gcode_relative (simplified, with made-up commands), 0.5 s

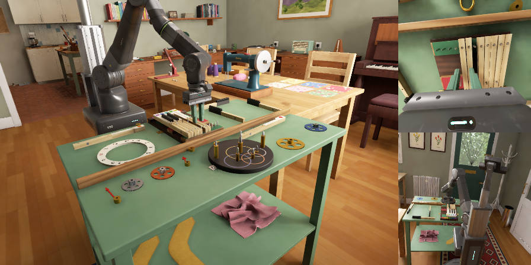R 550 189 58, 1 0 -100, 0 -100 0, 22. Base. Camera 1339 -357 410, -75 52 -39, 59 81 -4

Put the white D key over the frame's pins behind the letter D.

G91 G1 X-0.7 Y-2.6 Z11.0 A0.0 B0.0 C-0.3 S18.0
